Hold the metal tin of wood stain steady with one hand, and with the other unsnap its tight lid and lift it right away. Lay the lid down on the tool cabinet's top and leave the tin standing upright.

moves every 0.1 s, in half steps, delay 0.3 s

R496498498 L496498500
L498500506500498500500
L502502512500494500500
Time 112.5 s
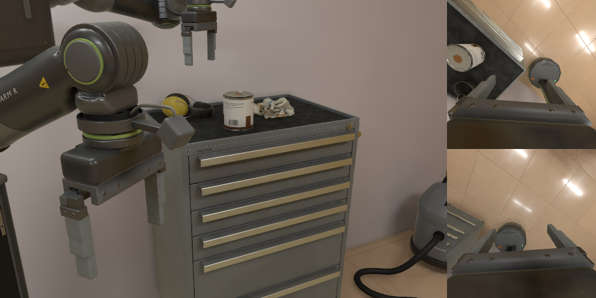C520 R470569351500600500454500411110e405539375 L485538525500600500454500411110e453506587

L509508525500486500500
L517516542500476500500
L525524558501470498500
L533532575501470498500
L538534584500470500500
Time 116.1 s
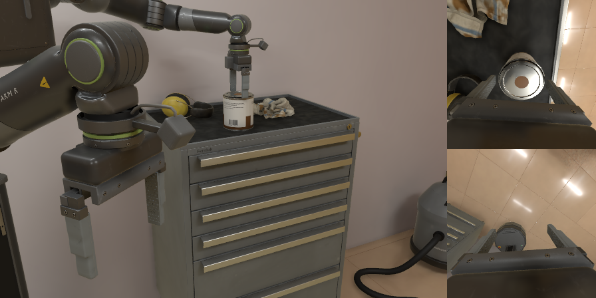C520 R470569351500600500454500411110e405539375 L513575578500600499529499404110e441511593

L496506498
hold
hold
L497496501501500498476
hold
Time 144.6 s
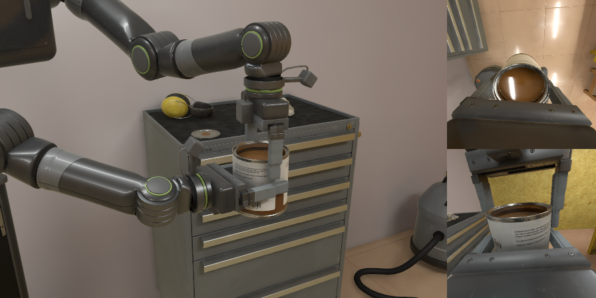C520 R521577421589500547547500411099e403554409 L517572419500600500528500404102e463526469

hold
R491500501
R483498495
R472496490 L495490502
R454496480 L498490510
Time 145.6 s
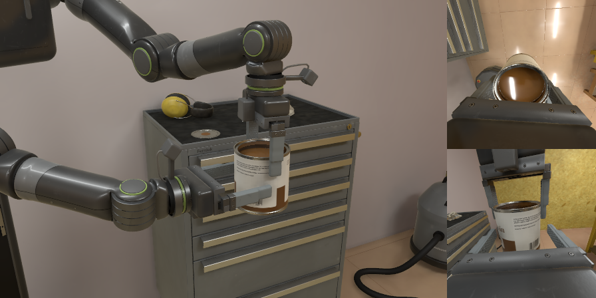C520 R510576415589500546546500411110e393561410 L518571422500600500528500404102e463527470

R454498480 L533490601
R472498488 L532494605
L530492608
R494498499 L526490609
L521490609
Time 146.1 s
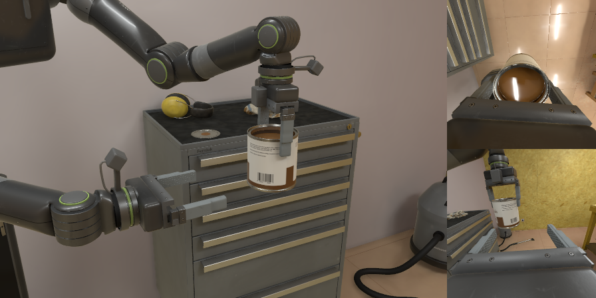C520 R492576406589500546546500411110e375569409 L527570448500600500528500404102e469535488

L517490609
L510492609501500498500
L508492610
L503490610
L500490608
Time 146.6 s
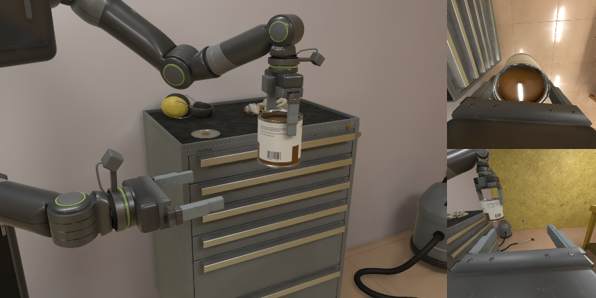C520 R492576406589500546546500411110e375569408 L533570475500600500528500404102e472538507

L495490609
L491490609
L486490609
L482492608
L478492608
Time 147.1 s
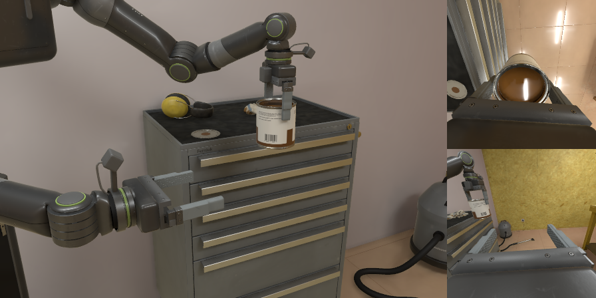C520 R492576406589500546546500411110e375569408 L535569506500600500528499404102e471538532

L474490608
L470490607
L464490604
L459490602
L454490602
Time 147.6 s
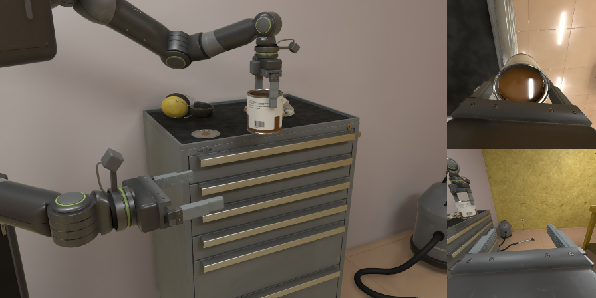C520 R492576406589500546546500411110e375569408 L530569536500600499528499404102e464533559

L453490600
L453490595
L458494582
L466502566
L476520542
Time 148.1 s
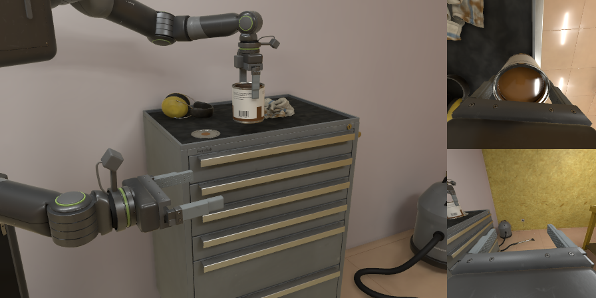C520 R492576406589500546546500411110e375569408 L519569564500600499528499404102e450519584

L485536524
L492538509
R496498498 L495528502
L494516499
L494506498
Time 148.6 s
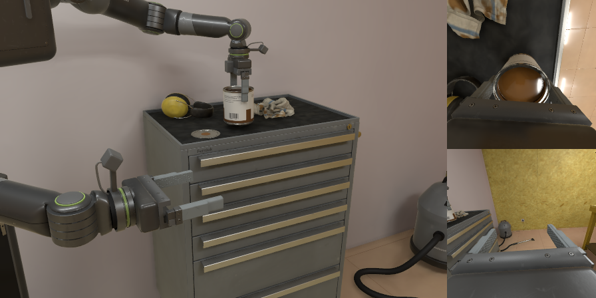C520 R492576406589500546546500411110e375569408 L513578578500600500528500404102e441513592

hold
hold
hold
hold
hold
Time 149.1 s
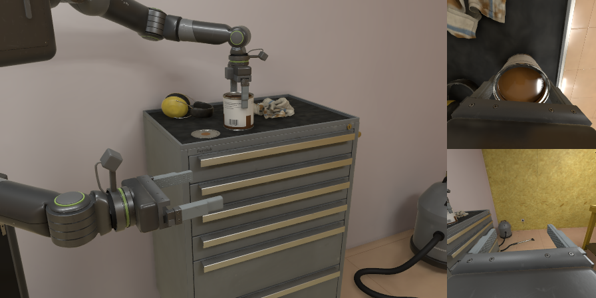C520 R492576406589500546546500411110e375569408 L513581578500600500528500404102e441516591

R496498498
R497500497
hold
R499498497 L494498499
hold
R496498498
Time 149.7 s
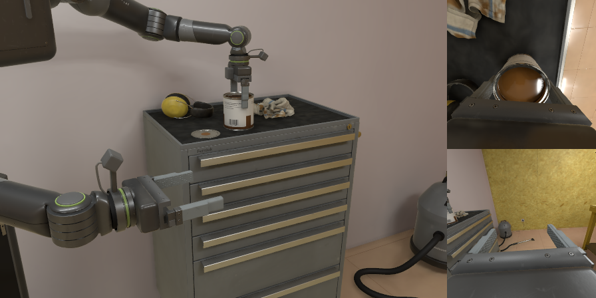C520 R492576406589500546546500411110e375569408 L513581578500600500528500404102e441516591

L496492498
hold
hold
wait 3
L494492498500500500500
hold
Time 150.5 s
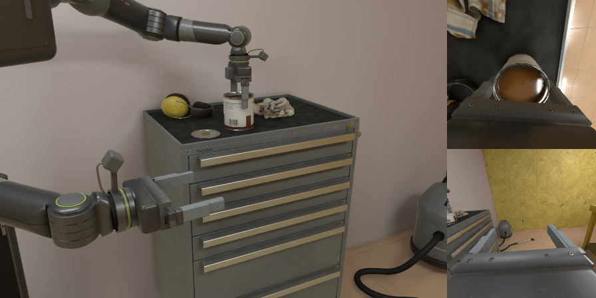C520 R492577406589500546546500411110e375569407 L513581578500600500528500404102e441516591

L496496498500500500510
hold
hold
hold
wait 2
L496498500
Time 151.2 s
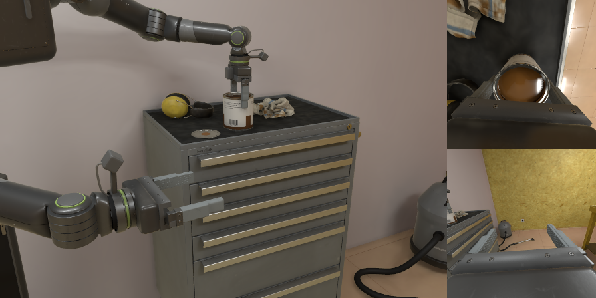C520 R492577406589500546546500411110e375569407 L513580578500600500528500404110e441516591

L496494500
L494486499
L494468499
L496448500
L496432498
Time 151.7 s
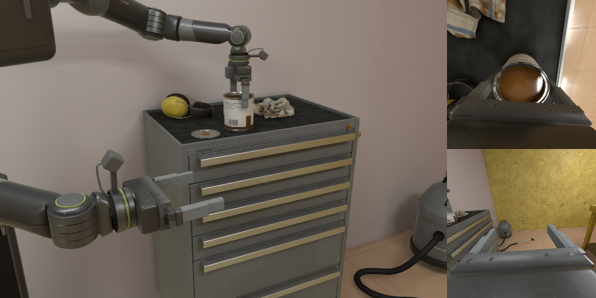C520 R492577406589500546546500411110e375569407 L513579578500600500528500404110e441515592

L496424498
L496428498
L496440500
L496460500
L496474500
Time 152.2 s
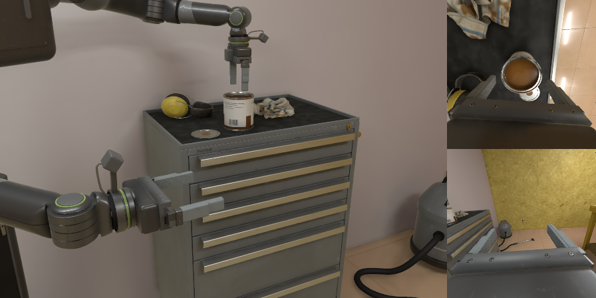C520 R492576406589500546546500411110e375569407 L513564578500600500528500404110e442503595

hold
L496494500
hold
hold
hold
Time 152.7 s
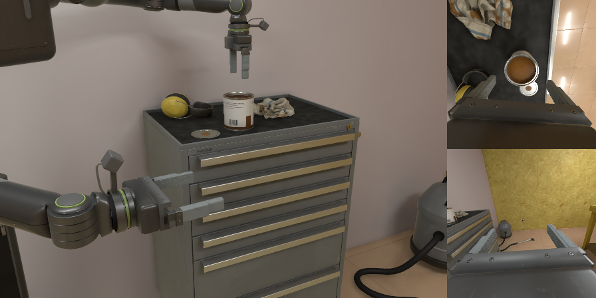C520 R492577406589500546546500411110e375569407 L513556578500600500528500404110e442493596

hold
L494498498
hold
L494498498
hold
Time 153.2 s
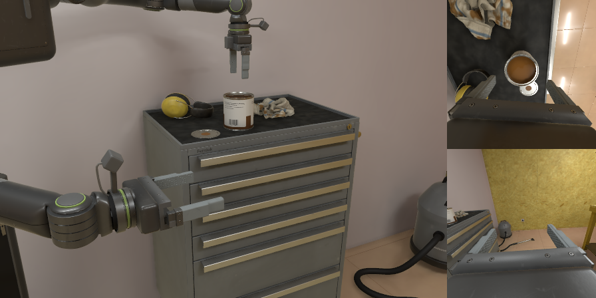C520 R492576406589500546546500411110e375569407 L513556578500600500528500404110e442493596

hold
hold
hold
hold
hold
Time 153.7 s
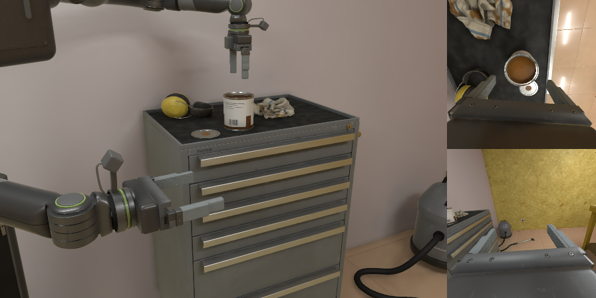C520 R492576406589500546546500411110e375569407 L513557578500600500528500404110e442493596

done
